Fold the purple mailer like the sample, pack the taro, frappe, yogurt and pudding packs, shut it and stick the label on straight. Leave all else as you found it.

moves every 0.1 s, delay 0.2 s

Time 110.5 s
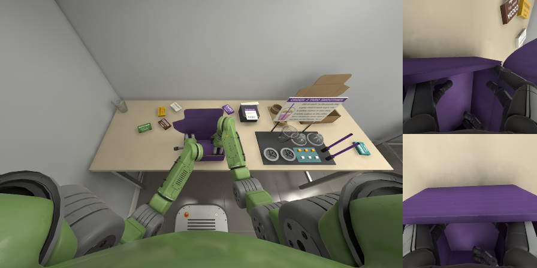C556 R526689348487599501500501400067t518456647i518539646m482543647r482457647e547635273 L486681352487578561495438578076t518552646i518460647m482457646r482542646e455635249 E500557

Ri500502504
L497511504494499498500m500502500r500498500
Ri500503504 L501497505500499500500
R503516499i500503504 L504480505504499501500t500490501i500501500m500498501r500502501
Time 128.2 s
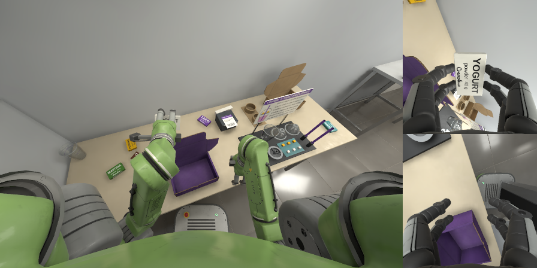C557 R545658298500600500499500400070t518457647i518543647m482543647r482457647e554619225 L473595325488553584511417554050t518533646i518467646m482467646r482533646e447624239 E500557

Re500501500 L507542466483492492500e482489497
L507547473479492490500
L507550480477492489500
L506552487475492488500
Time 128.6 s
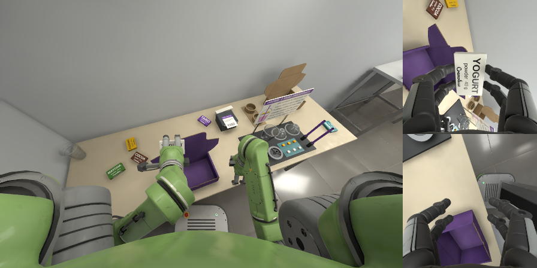C557 R545658298500600500499500400070t518457647i518543647m482543647r482457647e555619225 L477610304482567572499427568050t518533646i518467646m482467646r482533646e435619236 E500557

L505554493474492488500
L504554497474492489500
L502555500475493490500e519509494
L500556502476494491500e519507499
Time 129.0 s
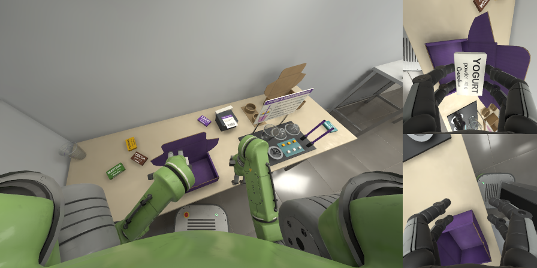C557 R545658298500600500499500400070t518457647i518543647m482543647r482457647e554619225 L480634297489591540479458588050t518533646i518467646m482467646r482533646e438621232 E500557

L498551503478494493500
L498531502486496496500
L499510500
hold
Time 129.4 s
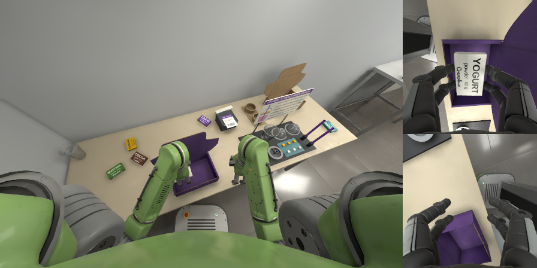C557 R545658298500600500499500400070t518457647i518543647m482543647r482457647e554619225 L480658296498600504467496594050t518533646i518467646m482467646r482533646e446624232 E500557

L500499499
hold
hold
hold
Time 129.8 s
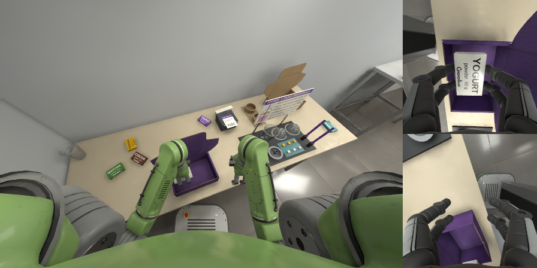C557 R545658298500600500499500400070t518457647i518543647m482543647r482457647e554619225 L480661296500600500466500594050t518533646i518467646m482467646r482533646e447625232 E500557

hold
hold
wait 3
L499515502e500504498
L499530504e499509497
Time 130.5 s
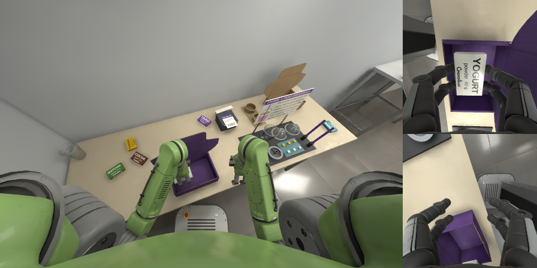C557 R545658298500600500499500400070t518457647i518543647m482543647r482457647e554619225 L480661296500600500466500594050t518533646i518467646m482467646r482533646e447625232 E500557

L499534505
L498533505
L499530503
L500527501
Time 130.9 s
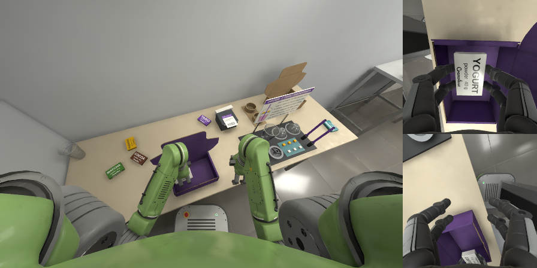C557 R545656298500600500499500400070t518457647i518543647m482543647r482457647e554618225 L480670298499600500466500594050t518533646i518467646m482467646r482533646e447627232 E500557

L500526500
L499524499t500494499i500509499m500509499r500491499
L499514499t500498500i500503500m500503500r500497500
L500504500t500501500i500499500m500499500r500501500
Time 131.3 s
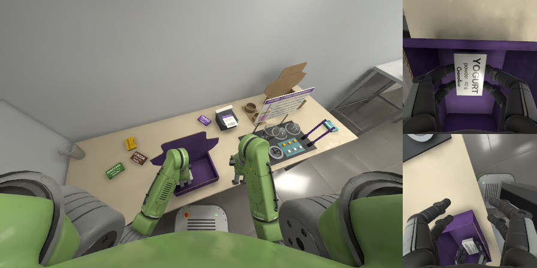C557 R545657298500600500499500400070t518457647i518543647m482543647r482457647e554618225 L480683299499600500466500594050t518533646i518467646m482467646r482533646e447632231 E500557

L500500500t500501500i500499500m500499500r500501500
Lt500502500i500498500m500498500r500502500
Lt500502500i500498500m500498500r500502500
Lt500506500i500495500m500495500r500506500
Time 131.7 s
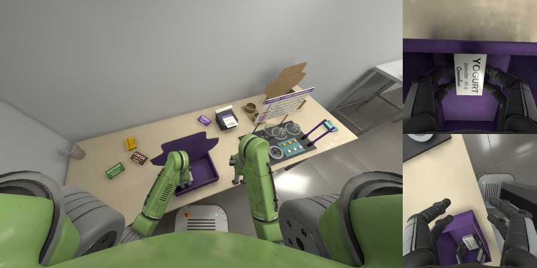C557 R545657298500600500499500400070t518457647i518543647m482543647r482457647e554618225 L480687299500600500466500594053t518534646i518465647m482465646r482535646e447633230 E500557

Lt500506500i500494500m500494500r500506500
hold
hold
hold
